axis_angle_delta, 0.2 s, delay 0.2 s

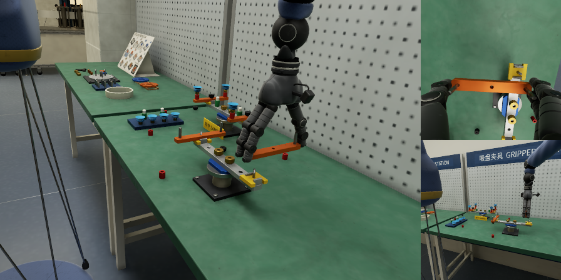R 641 -516 155, 2 0 -100, -100 -1 -2, 152, tips 0 -92 176, 15 90 178, -15 90 178. Base. Camera 152 -1046 446, 46 80 -38, 88 -48 6

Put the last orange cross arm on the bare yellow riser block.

position: -6.8 -2.4 0.6; rotation: -0.06 0.44 0.89 1.1; gripper: 14.4; thumb: 0.0 2.1 0.7; index: 0.0 -1.9 0.6; middle: 0.0 -2.0 0.5
base: 0.0 0.0 0.0
